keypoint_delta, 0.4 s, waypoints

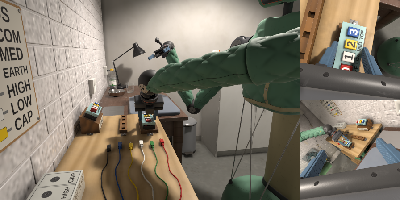R 44 20 1240, -43 23 -87, -79 38 49, 110. L -18 273 770, -8 82 57, 99 1 13, 52. Base. Camera 320, -1 25 97, 100 2 0

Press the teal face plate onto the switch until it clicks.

R500500500 L502502501488503497507501500 B500500500
